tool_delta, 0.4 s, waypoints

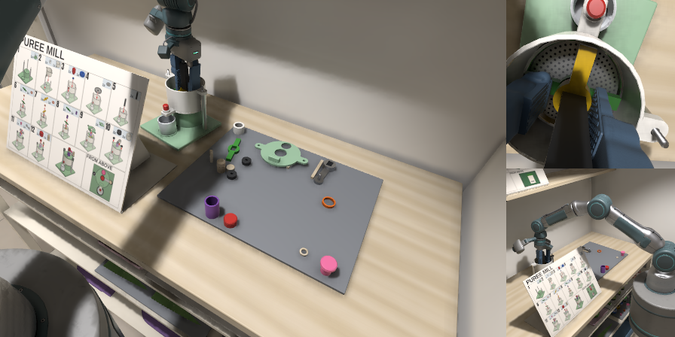R -180 426 800, -5 100 5, -78 -7 62, 37. Base. Camera 546, 4 68 73, 100 -6 0

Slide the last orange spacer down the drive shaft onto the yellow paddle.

R499502490 B500500500
